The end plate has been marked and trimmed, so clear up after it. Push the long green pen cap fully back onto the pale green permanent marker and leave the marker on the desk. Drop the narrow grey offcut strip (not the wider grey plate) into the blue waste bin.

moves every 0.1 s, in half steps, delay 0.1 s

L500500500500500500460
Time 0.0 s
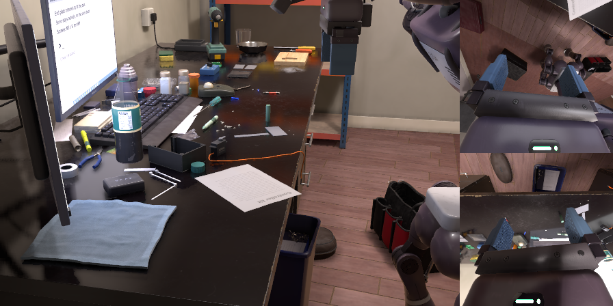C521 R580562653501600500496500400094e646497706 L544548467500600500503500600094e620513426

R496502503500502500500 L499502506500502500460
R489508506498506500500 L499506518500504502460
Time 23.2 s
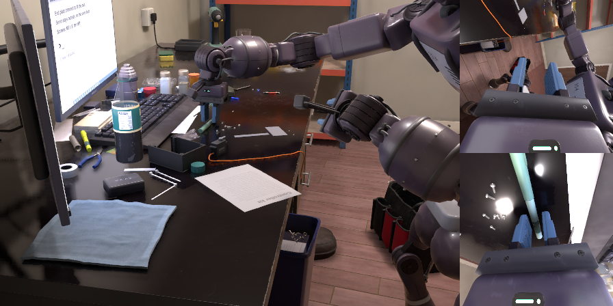C521 R486622623500600500405500531022e558579670 L553586523484527595545416531036e627602430

R512450490500512500500
R519460484500520500500
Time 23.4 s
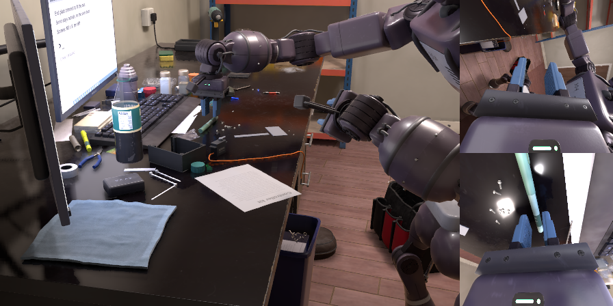C521 R487615622500600500406499535025e558576671 L553586523484527595545416531036e627602430

R528478475500528500500e505510503
R535492469498534500500
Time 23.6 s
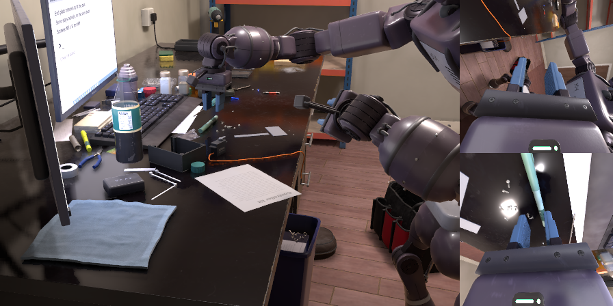C521 R489612620499600500410499544027e558576671 L554587523484527595545416531036e627602430

R539500467500538498500
R539498467500538498500
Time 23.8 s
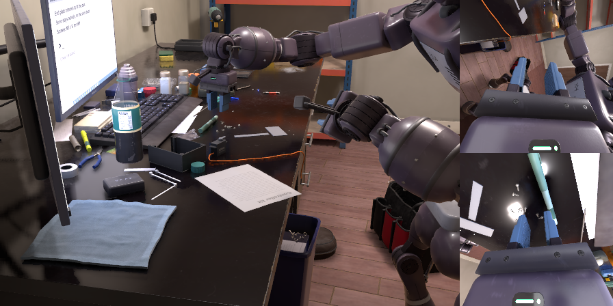C521 R493612617499600500415500552027e559578672 L553587523484527595545416531036e627602430

R540500464500538500500
R541502466500538500500e505508503
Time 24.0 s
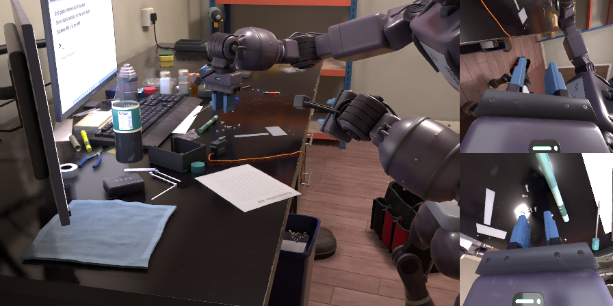C521 R498612613500600500425500566027e560580671 L554586523484527595545416531036e627602430

R539500467500540500500e501496504
R539500467500540500500e500496502
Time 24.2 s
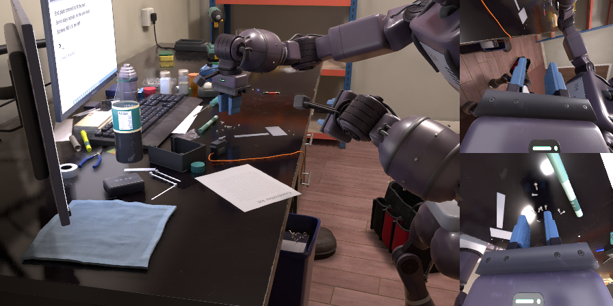C521 R502612609500600501435499576027e560580672 L553587523484527595545416531036e627602430

R539500467498540500500e500496502
R539502467498538498500e498494500
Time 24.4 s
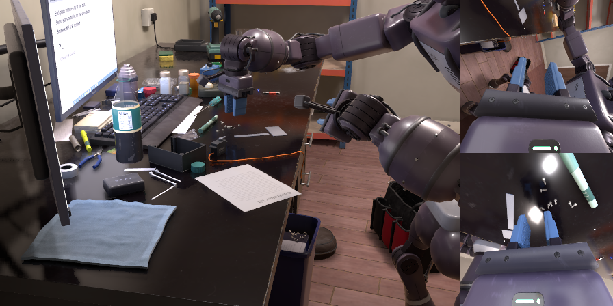C521 R506612606499600500446499584027e560580672 L554586523484527595545416531036e627602430

R539502467500538498500e498496498
R539502467500538500500e495496497
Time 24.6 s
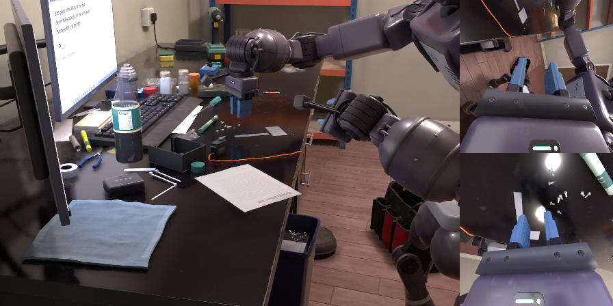C521 R509612603500600500455500589027e560580672 L553587523484527595545416531036e627602430

R533512472500532500500e498494498
R524522477500526500500e500502498
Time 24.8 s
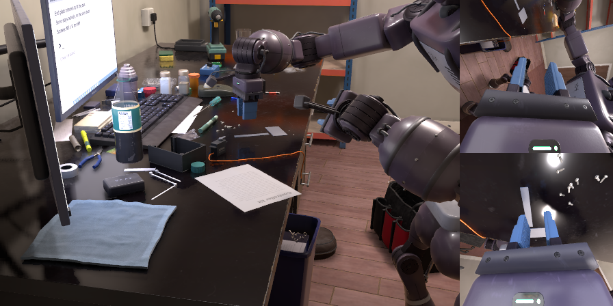C521 R513613600499600500468499595027e559579672 L554587523484527595545416531036e627602430

R518532485500516498500
R511538492500510498500
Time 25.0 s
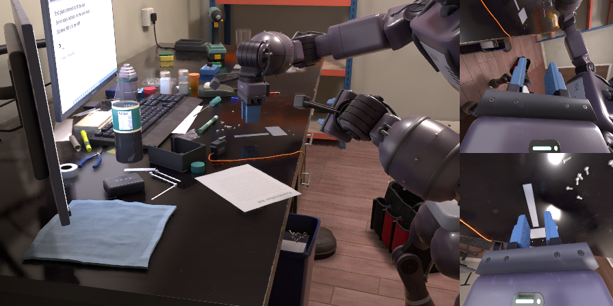C521 R515616597500600500476499597027e559580671 L554587523484527595545416531036e627602430

R502532498
R500520500
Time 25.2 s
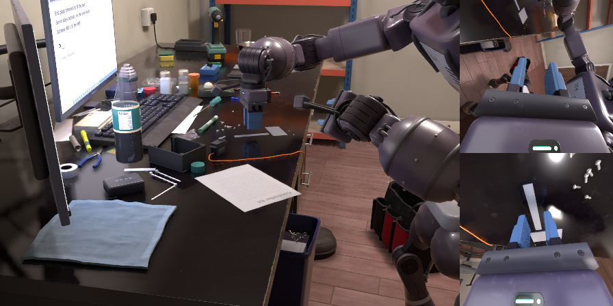C521 R516620597500600500478500598027e560582671 L553587523484527595545416531036e627602430

R500510500
hold
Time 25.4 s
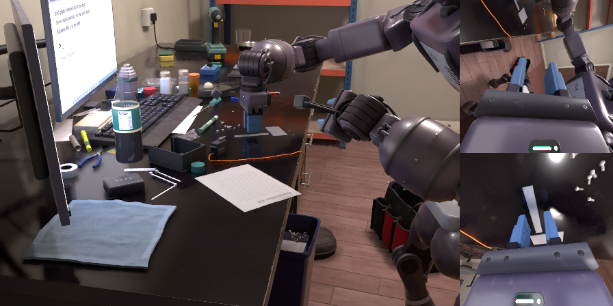C521 R516621597500600500478500598027e560583671 L554586523484527595545417531036e627602430

R500502500
hold
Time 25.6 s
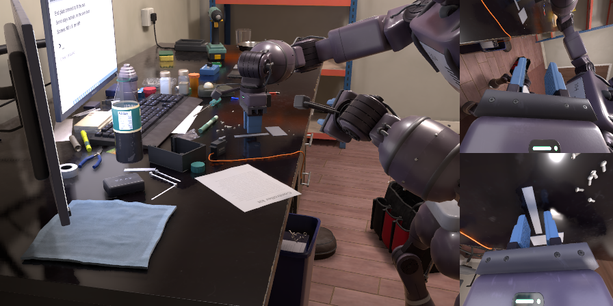C521 R516621597500600500478500598027e560583671 L553587523484527595545416531036e627602430

hold
R498502498
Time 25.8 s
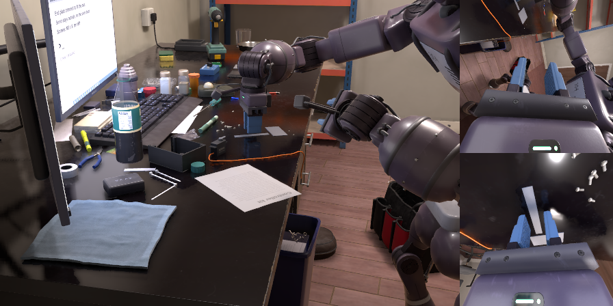C521 R516621597500600500478500598027e560583671 L554586523484527595545416531036e627602430

R495506497500498500500
R495508497
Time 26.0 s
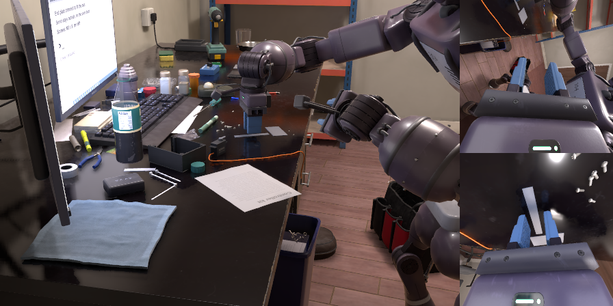C521 R515622597500600500478500598027e560583670 L553586523484527595545416531036e627602430

R495508497
R497510496
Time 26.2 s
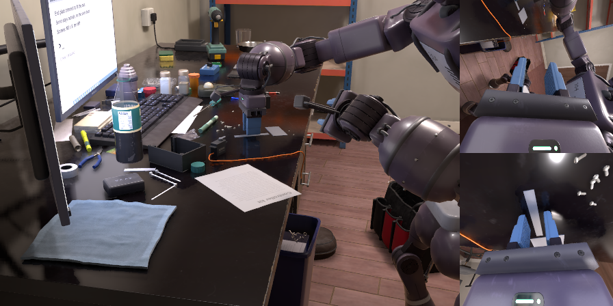C521 R515623597500600500477500597027e560583670 L553587523484527595545416531036e627602430

R500510498
R500512500
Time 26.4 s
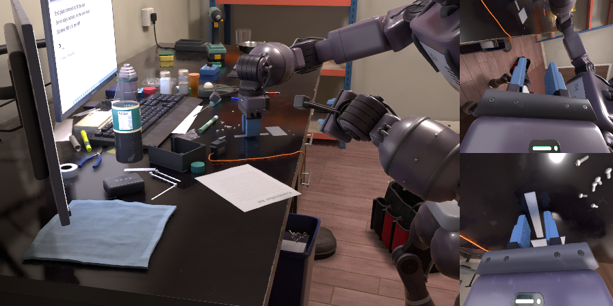C521 R515624596500600500477500597027e560583670 L553586523484527595545416531036e627602430

R500510500
R500510500
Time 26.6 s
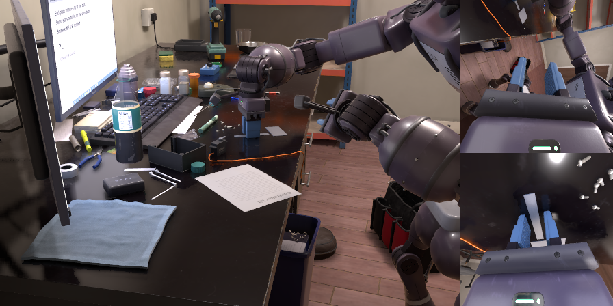C521 R515625596500600500477500597027e560584670 L553586523484527595545416531036e627602430

R500500500
hold
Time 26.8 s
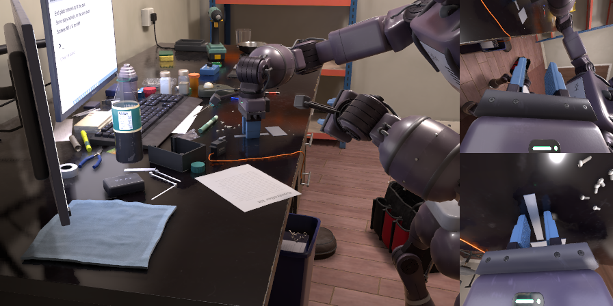C521 R515625596500600500477500597027e560584670 L554587523484527595545416531036e627602430

hold
hold
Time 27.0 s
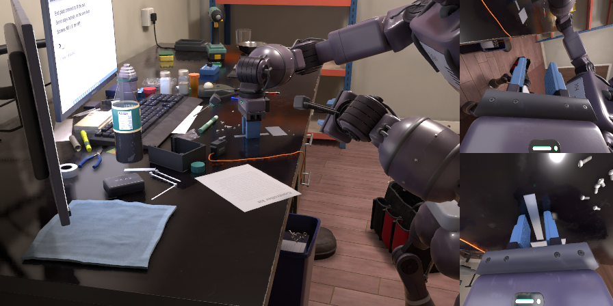C521 R515625596500600500477500597027e560584670 L553587523484527595545416531036e627602430

hold
hold
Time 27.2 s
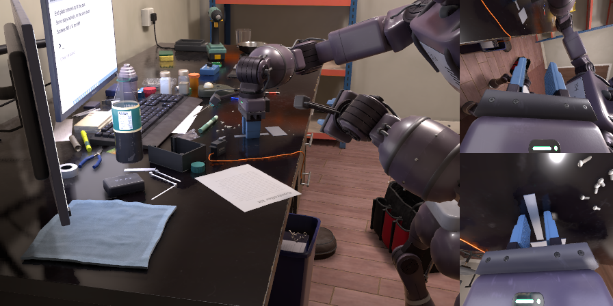C521 R515625596500600500477500597027e560584670 L554587523484527595545416531036e627602430

R500500500500500500484
hold
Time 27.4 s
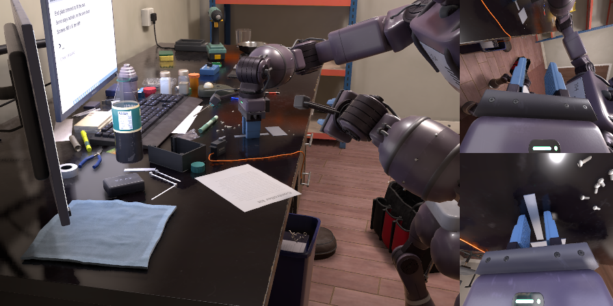C521 R515625596500600500477500597027e560584670 L553587523484527595545416531036e627602430

hold
hold
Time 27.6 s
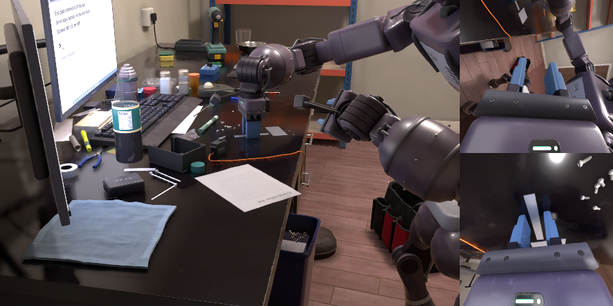C521 R515625596500600500477500597014e560584670 L553586523484527595545416531036e627602430

hold
hold
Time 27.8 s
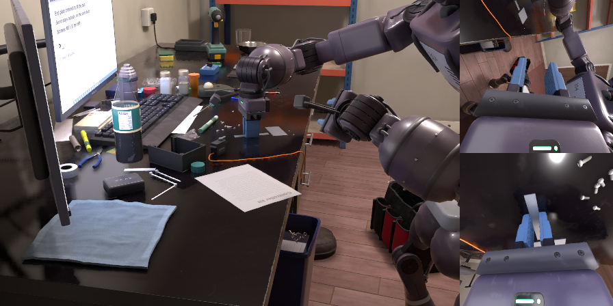C521 R515625596500600500477500597013e560584670 L553586523484527595545416531036e627602430

hold
hold
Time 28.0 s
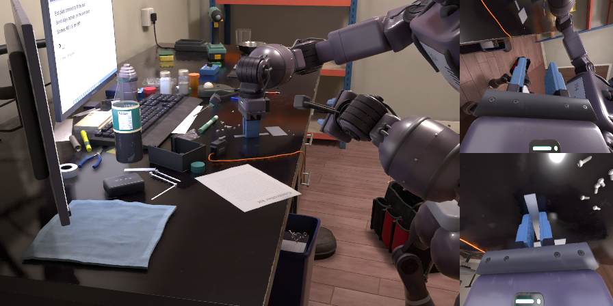C521 R515625596500600500477500597013e560584670 L553586523484527595545416531036e627602430

R500492500
R502480500
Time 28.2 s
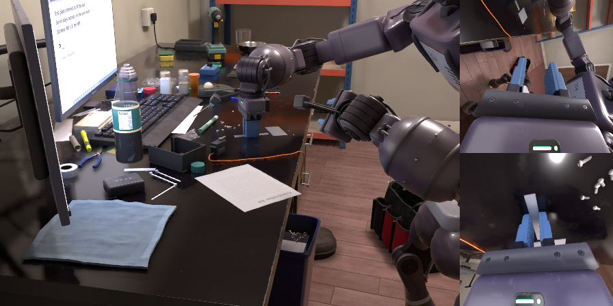C521 R515625596500600500477500597013e560584670 L553586523484527595545416531036e627602430

R506464499498502500500
R516456499498504500500
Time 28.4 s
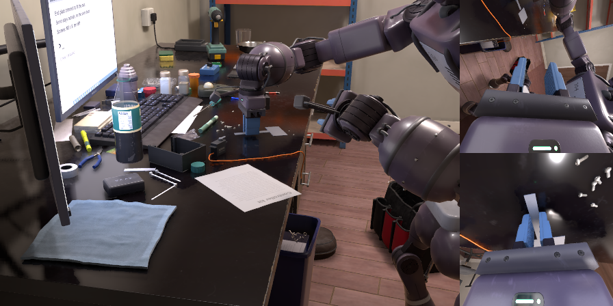C521 R515622596500600500478500597013e560583670 L553586523484527595545416531036e627602430

R532454498498510498500
R550458497495516497500
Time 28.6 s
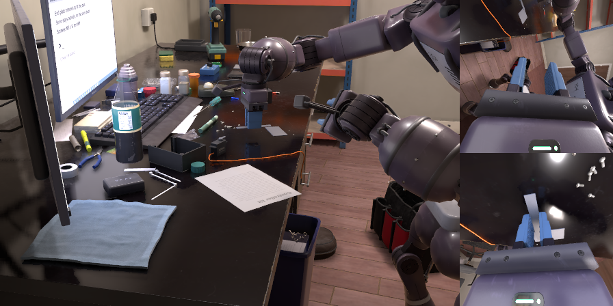C521 R517617596500600499479501598013e560582671 L553586523484527595545416531036e627602430

R575472497491522494500
R593488495489528494500
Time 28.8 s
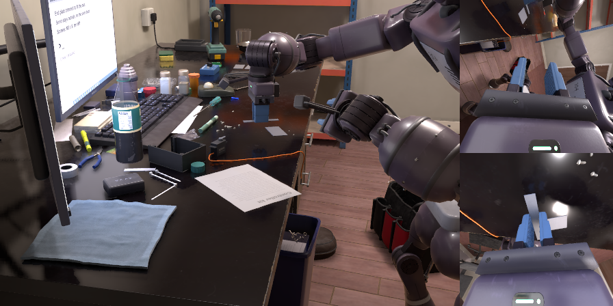C521 R523613596501600497486503599013e561581673 L553587523484527595545416531036e627602430

R605502495488532492500
R611506494486534492500
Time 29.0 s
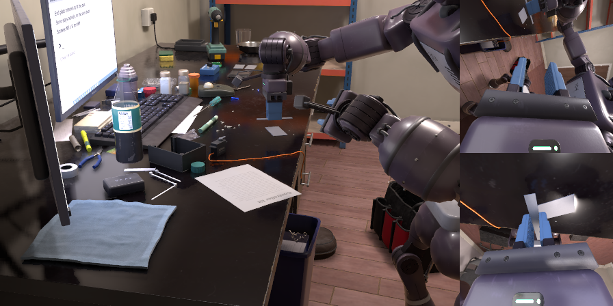C521 R533612595502600493497507600013e563583676 L553587523484527595545416531036e627602430

R613510496486534492500
R613510494486534492500
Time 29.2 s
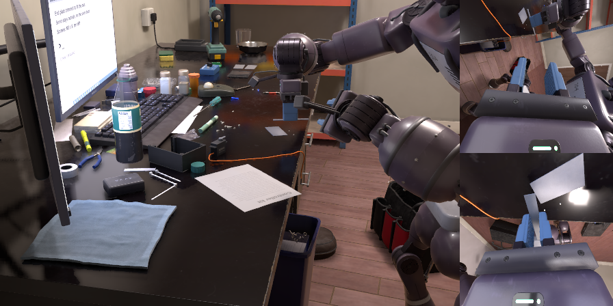C521 R545613595504599488509512599013e567586680 L553587523484527595545416531036e627602430

R608516490486534492500
R601524488486536490500
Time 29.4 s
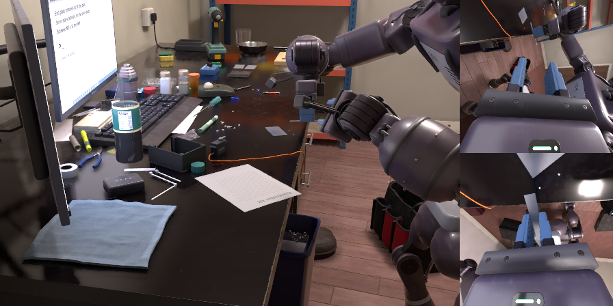C521 R556614594504598482521516596013e572590683 L553586523484527595545416531036e627602430

R589538484486536490500
R578550480486534492500
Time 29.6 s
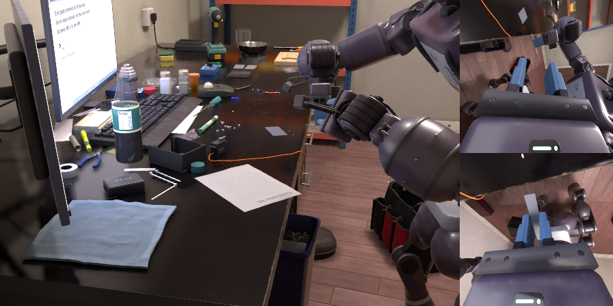C521 R566617593505597477534520592013e577595685 L554586523484527595545416531036e627602430

R566564474486534492500
R560572471486534492500
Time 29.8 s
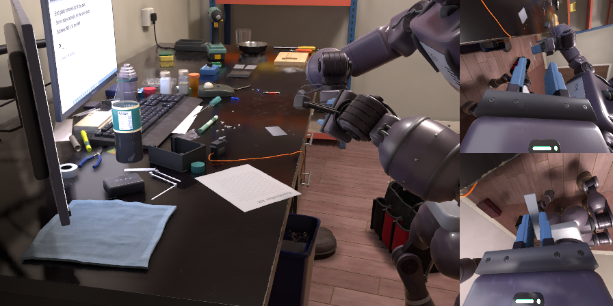C521 R574622591504596472545523586013e582601686 L553587523484527595545416531036e627602430

R553580468486536492500e570568495
R551582468486536492500e576566494
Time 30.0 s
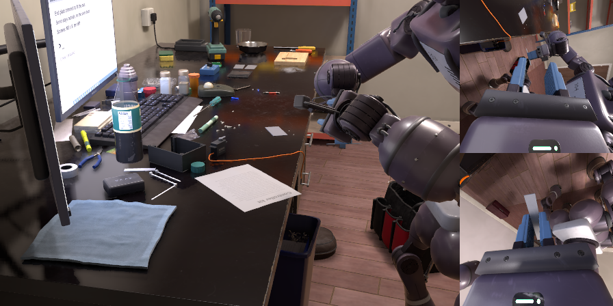C521 R581632587502594466559526576013e592611685 L553587523484527595545416531036e627602430

R551582468486536492500e584564491
R551582468487534494500e592562489
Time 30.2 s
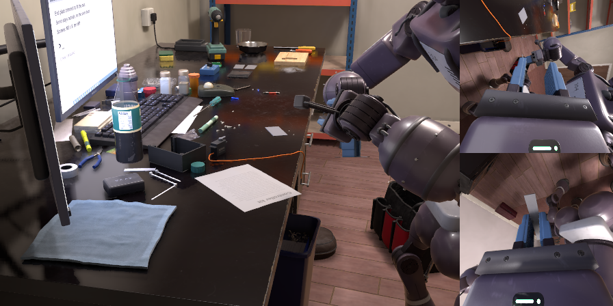C521 R585638584501593462567528569013e596615685 L553587523484527595545416531036e627602430

R549582469487534494500e597556488
R544580474486534492500e600548490
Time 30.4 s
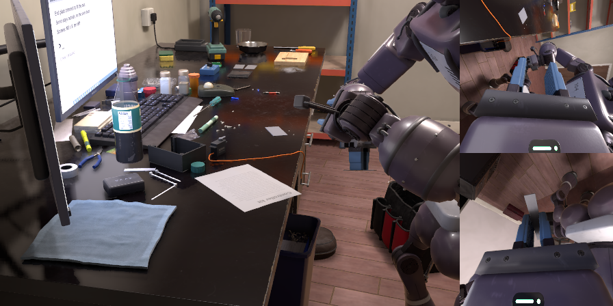C521 R590647581498591458576529559013e605621684 L553586523484527595545417531036e627602430

R530578484486536492500e595534497
R514574497487536494500e587520507
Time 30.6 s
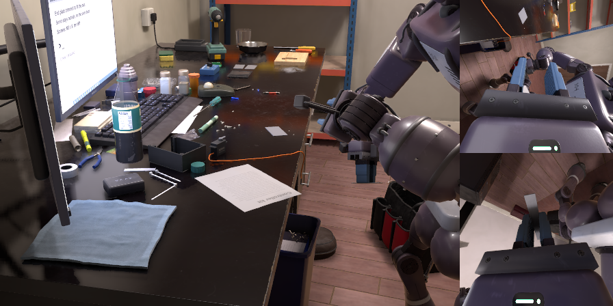C521 R595655578495589454583529547013e616626682 L554586523484527595545417531036e627602430

R489568518487536494500
R468562536487534494500
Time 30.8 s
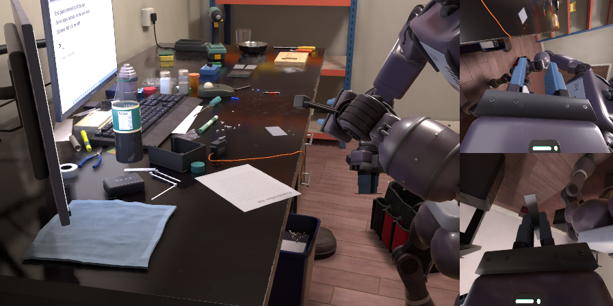C521 R595663578491587451589529535013e625629683 L554586523484527595545417531036e627602430

R447558552486534492500
R436556562486536492500e526480532
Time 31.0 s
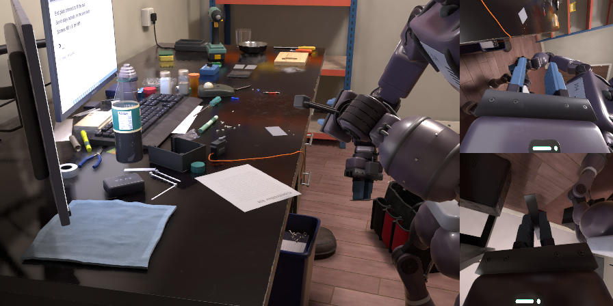C521 R591669582487585448593528522013e631628685 L553586523484527595545416531036e627602430

R429554568487536494500e518480529
R427552568487536494500e512484522
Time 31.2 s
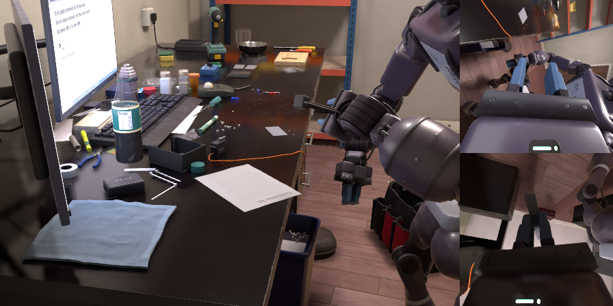C521 R583676591481582446596526505013e635625690 L554587523484527595545416531036e627602430

R427552568487536494500e509490515
R427554568487536494500e504494509
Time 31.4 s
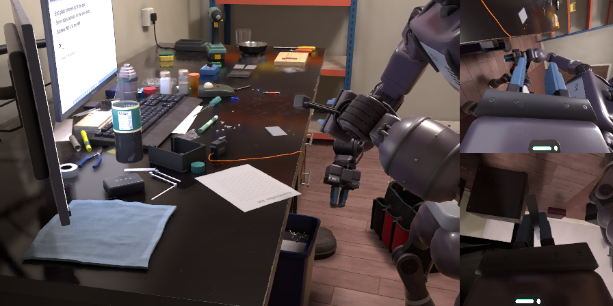C521 R577680596477580445597524495013e635625691 L554587523484527595545416531036e627602430

R429554568486534492500
R427552568486536492500
